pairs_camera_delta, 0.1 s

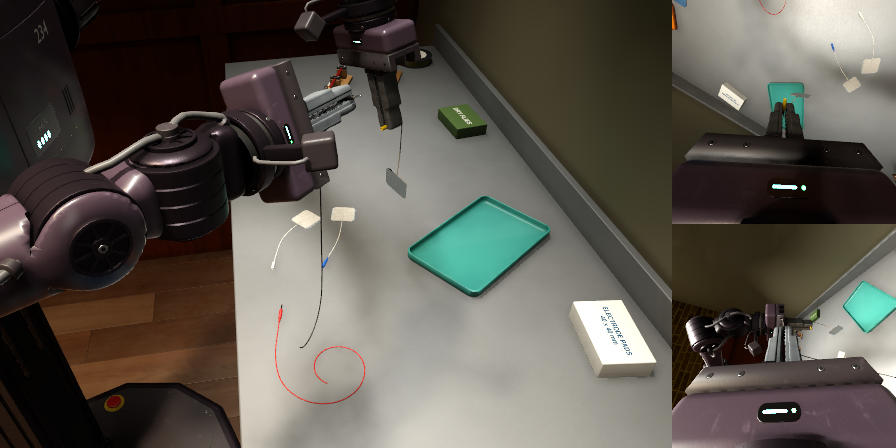R 3 -120 567, 57 -44 69, 30 90 33, 4. L 70 -138 750, 23 85 48, -53 -30 79, 4. Camera 636, -2 -78 -63

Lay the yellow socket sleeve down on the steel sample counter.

R: position x=+0 y=+0 z=+0 rotation rx=+0.0 ry=+0.1 rz=-0.1 grip=-4 | L: position x=+1 y=+9 z=+22 rotation rx=+0.4 ry=-8.6 rz=-3.7 grip=-4
